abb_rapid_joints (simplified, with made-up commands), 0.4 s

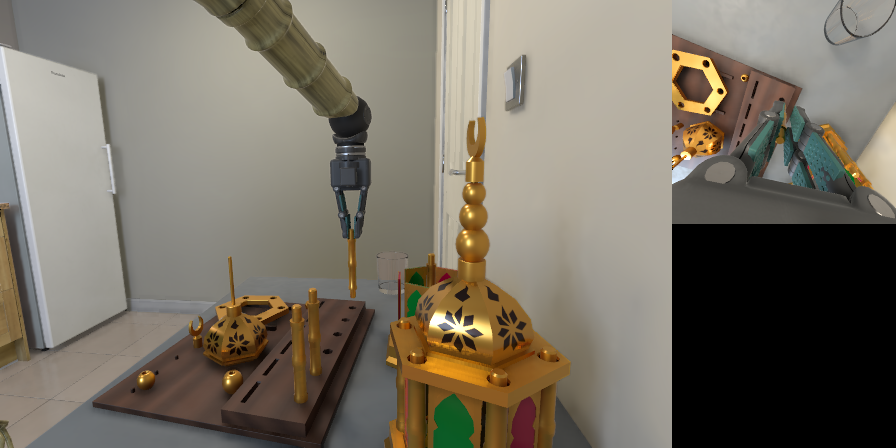R joints 122 6 44 73 -43 -66 -21, 875 36 203, 0 0 -100, 90 -44 0, 12. Torso joints 581. Base. Camera 638 -674 334, 27 95 -16, 96 -28 -3
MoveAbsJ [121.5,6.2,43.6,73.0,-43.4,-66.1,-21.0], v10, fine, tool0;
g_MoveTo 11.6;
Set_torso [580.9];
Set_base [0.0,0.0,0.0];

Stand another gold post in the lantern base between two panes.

MoveAbsJ [124.9,10.0,44.6,71.2,-42.7,-72.2,-25.0], v300, fine, tool0;
g_MoveTo 7.9;
Set_base [0.2,0.0,0.0];
